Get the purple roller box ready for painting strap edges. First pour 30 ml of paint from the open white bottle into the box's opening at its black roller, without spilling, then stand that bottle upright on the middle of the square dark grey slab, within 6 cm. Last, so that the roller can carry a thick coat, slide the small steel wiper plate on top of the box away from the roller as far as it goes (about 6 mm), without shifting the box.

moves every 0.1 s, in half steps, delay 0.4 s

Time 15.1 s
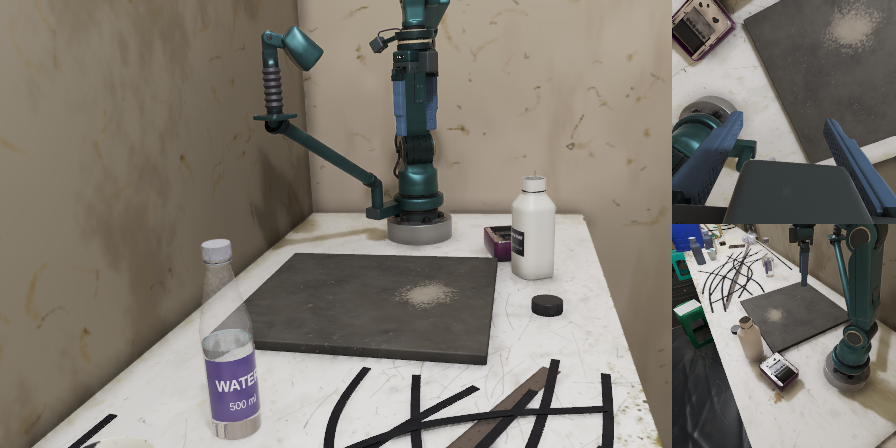C515 R535541555500600500429500429080

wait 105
R500502498500504500500
R502506498502508498500
R505510497505514497500
R505516495507522495500
R508520491509532496500
R511526488509540494500
R515530487512546492500
R517532485512548492500
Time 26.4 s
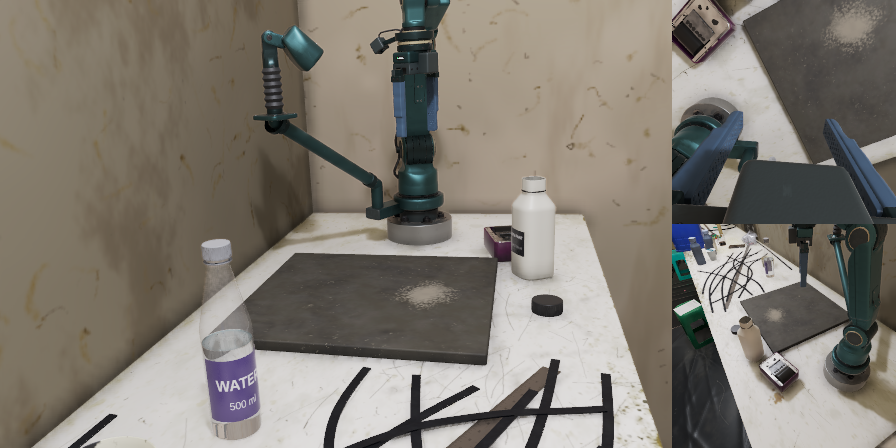C515 R536542555501600501426501432080

R519532485514550493500
R520532483514550493500
R522532484514552493500
R524534484514552493500
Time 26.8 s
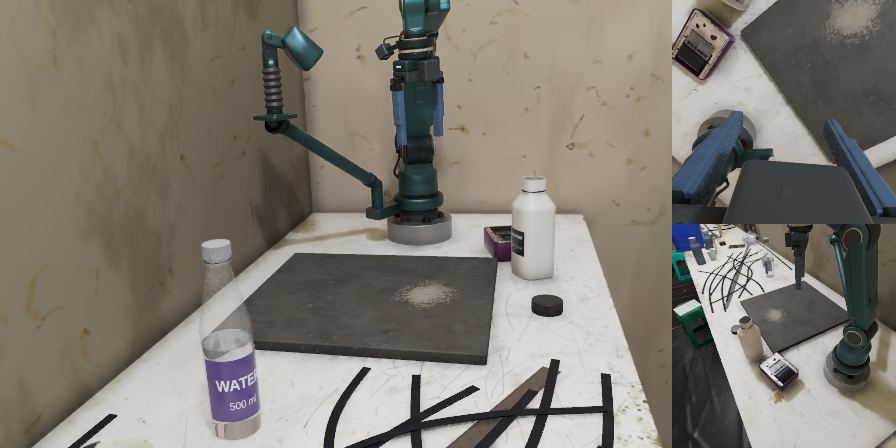C515 R537545554505600506414507449080

R525532485514552493500
R528532483514552493500
R528530483514550493500
R530530483514550493500
